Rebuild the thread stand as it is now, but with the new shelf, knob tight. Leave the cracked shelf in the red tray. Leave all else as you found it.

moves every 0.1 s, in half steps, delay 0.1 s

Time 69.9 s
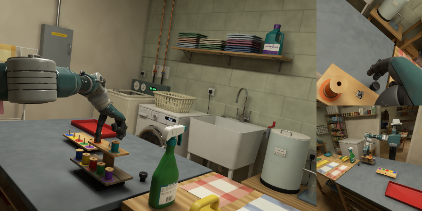C510 R465571496502600499571499571082t515498624i523595625m506595625r490540566l478539560e433516396

R496520500500502500500
R496538500
R496546498
R498536500
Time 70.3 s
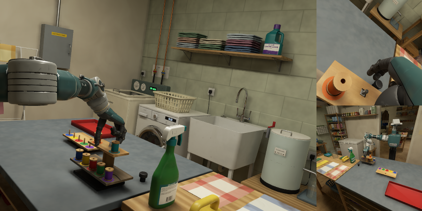C510 R465576496502600499571499570082t515498624i523595625m506595625r490540566l478539560e433517396

R496520500
R496506500
hold
hold
Rt500507500i500494500m500494500
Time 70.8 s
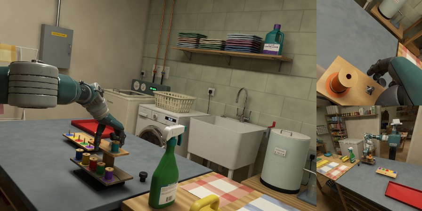C510 R465580495502600499571499570082t515498624i523595625m506595625r490540566l478539560e434519397

Rt500512500i500488500m500489500
Rt500506501i500497501m500498500l501500499
Rt500501500i500499500m500499500l501500500
Rt500506500i500497500m500497500l500500499
Rt500515499i500491499m500492499r500500497l500500498
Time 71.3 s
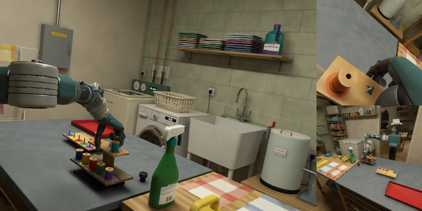C510 R465580495502600499571499570068t515505625i523588626m506589625r490540566l479539560e434519397

Rt501522499i500489500m500489499l501500497
Rr500500497
R498490500t501522498i499489500m500489499r500500497l501501497
R498478500r500500497
R498466500r500500497l500500498
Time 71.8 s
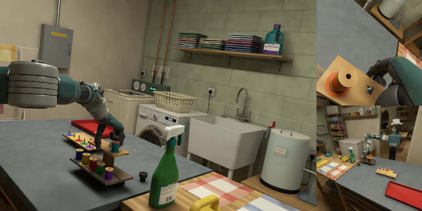C510 R465579495502600499571499570065t515507625i524587626m506587625r490540562l479539556e434519396

R496458500r500500497l500500498
R500460508
R508468524t501521498r500501497l500501498
R522482550
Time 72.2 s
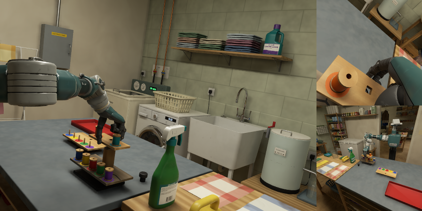C510 R465573495502600499571499570065t515507625i524587626m506587625r490540559l479539554e433517396

R536498576e520472580
R544514592r500501499l500501499
R546526596500502498500
R540548586
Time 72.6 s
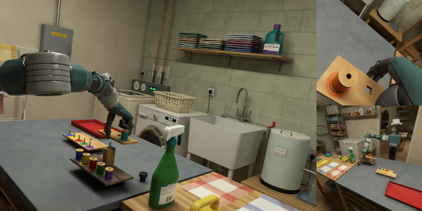C510 R472572509501600499571500570065t515507625i524587626m506587625r490541557l478541552e437513411

R534570570r499502499l500501499
R524590552500500500500e510536574
R516602536e508544562
R508604522e506546548
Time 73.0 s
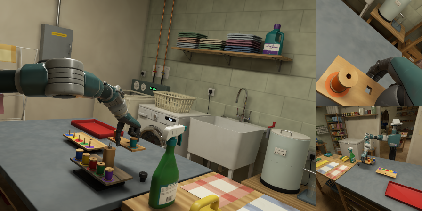C510 R480585525501600499572500570065t515507625i524587626m506587625r490543556l478542551e440517429

R504602508e504546532
R500582502
R498558498
R496530500
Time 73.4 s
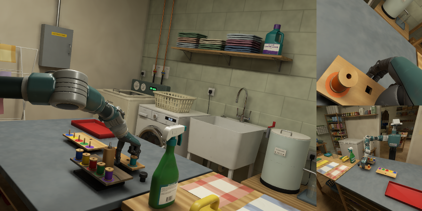C510 R482605528501600499572500570065t515507625i524587626m506587625r490543556l478542551e441525436

hold
R496504500
hold
hold
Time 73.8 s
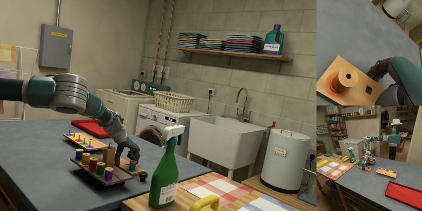C510 R482608528501600499572499570065t515507625i524587626m506587625r490543556l478542551e441527437

R498498500
hold
hold
hold
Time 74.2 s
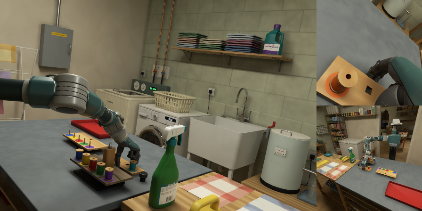C510 R482608528501600499572500570065t515507625i524587626m506587625r490543556l478542551e441527437

hold
Rt501514499i500493500m500493499
Rt500503500i500498500m500498500
R496500500t500499500i500501500m500501500
Rt500499500i500502500m500502500
Rt500499500i500502500m500503500
Rt500498500i500503500m500503500
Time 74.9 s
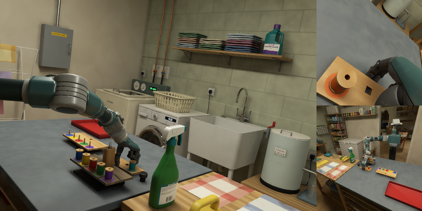C510 R482608528501600499572500570069t515504624i524588626m506588625r490543556l478542551e441527437

Rt500494500i500508500m500508500r500499502l500499501
Rt500494500i500507500m500509500r501497503l501497503
Rt500496500i500504500m500508500r500498506l500499504
Rm500505500r500499504l501499503
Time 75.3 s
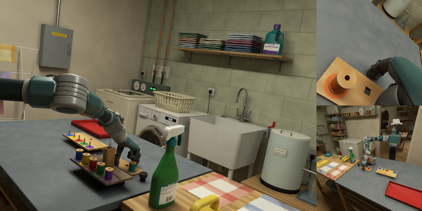C510 R482608528501600499572500570082t515499624i524596626m506596625r490541558l478540553e441527437

R496494498l501499506
R496482498m500501500r500500502
R496460498m500499500r500500502
R496428498m500497500r500500502
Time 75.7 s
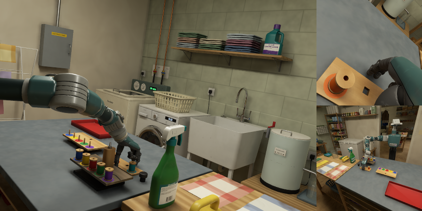C510 R482606528501600499572500570085t515498624i524596626m506599625r490540563l479539559e441527437

R494400494m500497500r500500502e496454478
R490386488r500500502
R484386478r500500502
R478394464
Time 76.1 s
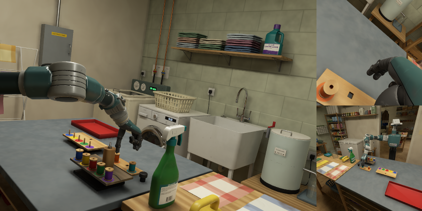C510 R481587526502600499572499570083t515498624i524596626m506596625r490540565l479539559e440519432

R472410446
R464438428500500502500e488480418
R456466414e486494408
R452492406500500502500e481510400
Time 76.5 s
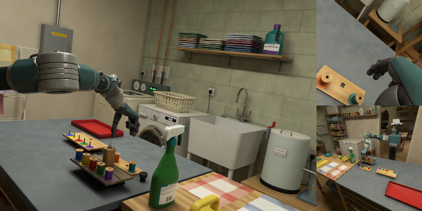C510 R475571514501600500572499570083t515498624i524596626m506596625r490540566l479539559e438512418

R454510410500500502500
R464526434
R476528462500500502500
R488520486
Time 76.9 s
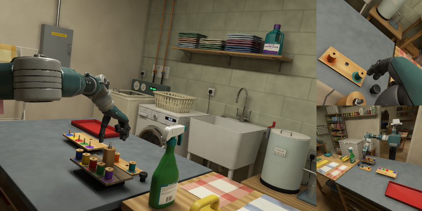C510 R468572499501600500572499569083t515498624i524596626m506596625r490540566l479539559e434516400

hold
hold
hold
R496516498t500504500i500497500m500496500
R496534500t500509500i500492500m500490500
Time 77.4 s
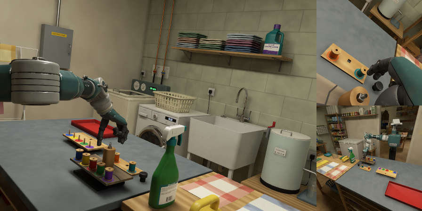C510 R467575497500600500572500570083t515498624i524596626m506596625r490540566l479539559e434518398

R498540500500498500500t500510500i500489500m500490500
R498532500t500504500i500499500m500498500
R496518500i500501500m500499500
Ri500501500
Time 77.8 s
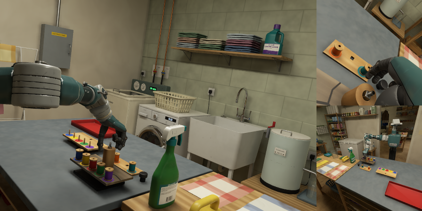C510 R467582497500600500571500570065t515507624i524587626m506586625r490540566l479539559e434520398

Rt500508500i500495500m500495500r500500499l500500499
R498498500t500501500i500499500m500498500r500500501l500500501
Ri500501500
Rt500504500i500498500m500497500r500500499l500501500
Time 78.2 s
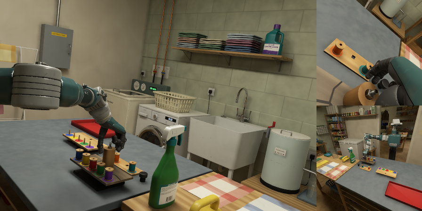C510 R467583497500600500571500570060t515510625i524586626m506584625r490540566l479539559e435520399

Rt500505500i500495500m500495500r500500499
Rt500510500i500490500m500490500r500500499
Rt500511500i500489500m500488500r500500501
Ri500489500m500495500l500499500
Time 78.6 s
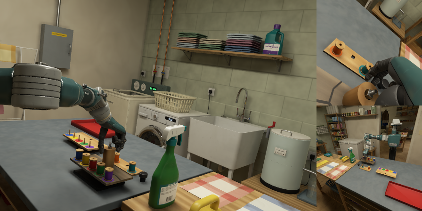C510 R467583497500600500571500570054t515513625i524584626m506581625r490540565l478540559e435520398

Rt500503500i500494500m500496500
Rt500502499i500498499
Rt501508498i499497499m500494498r500500498l501500498
Rt501512498i499496499m500494498r500500497l501501497
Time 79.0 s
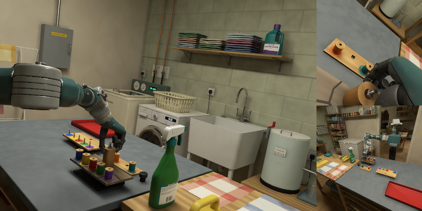C510 R467583497500600500571500570040t515519625i524573626m506573626r490540566l478539559e435520398

R496498500
R496484500t500512498i500494499m500493498r500500497l501501497
R496460500r500500497
R498430500l500500498e494478496
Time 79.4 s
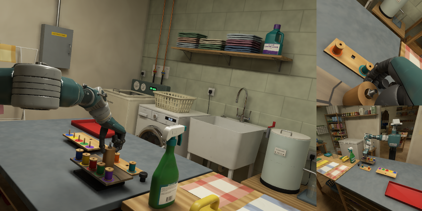C510 R467583497500600500571500570038t516520624i524573625m506573625r490540563l479540556e434520398

R498408500r500500497l500500498e492470494
R498402502t500513497m500492498l500500498
R496412502t501515497i499493499r500501497l500501498
R492434506t501516497m500491498l500501498
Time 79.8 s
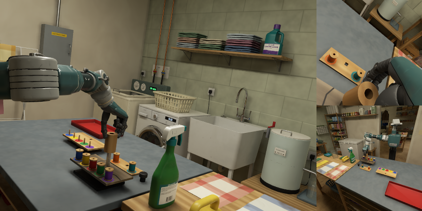C510 R467569497500600500571500570038t515520624i524573625m506572625r490540560l479540554e433515397

R482458516t501517496i499492498m500490497r500501498
R462482534r500501498l500501499
R442498556
R428510570e510470560
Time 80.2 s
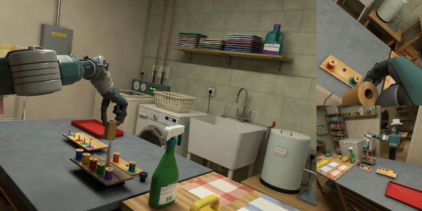C510 R464557500500600500571500570037t515520624i524572625m506572625r490541557l478541551e433511400

R424518574i499493499r499502499
R426524574
R428534570
R434548564t501512498i499495499m500493498e506490576
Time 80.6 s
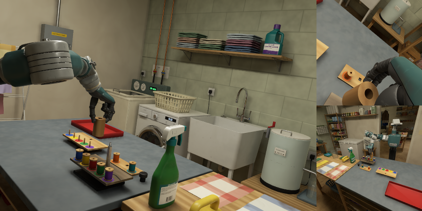C510 R451559513500600500571500570037t515520624i524572625m506572625r490543556l478542551e436506414

R442566554
R454582544
R466594532
R476594520500500500500
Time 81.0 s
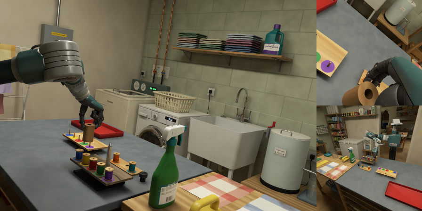C510 R439571526500600500571500570037t516520624i524572625m506572625r490543556l478542551e437506429

R484590510e508538534
R492574504e506532524
R496554502e504524516
R498530500t500513498
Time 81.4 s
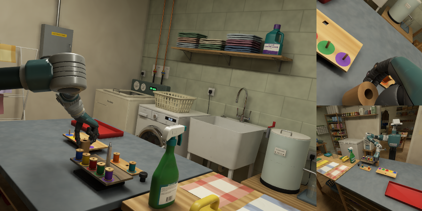C510 R435591530500600500571500570037t516520624i524572625m507572625r490543556l478542551e439514436

Rt500512498
R498500500
R498500500
hold
hold
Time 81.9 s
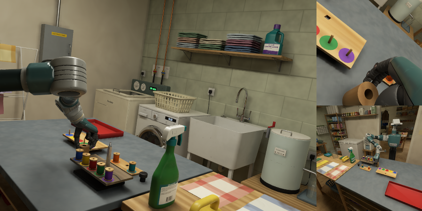C510 R435595530500600500571500570038t515519624i524572625m507572625r490543556l478542551e439516437

hold
Rt500506499i500498500m500496499
Rt500501500i500499500m500499500
Rt500499500i500501500m500501500
Rt500499500i500502500m500502500
Rt500498500i500503500m500503500
Rt500497500i500503500m500503500
Rt500492500i500508500m500509500r500498504l501498502
Ri500509500m500509500l501498503
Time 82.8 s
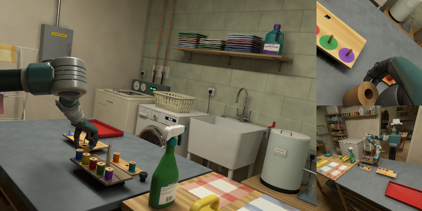C510 R435595530500600500571500570045t515516625i524576625m507576625r490543556l478542551e439516437

Rr500498507l501498506
Rr500500504
Ri499501500r500500504l500499503
Rl500500502
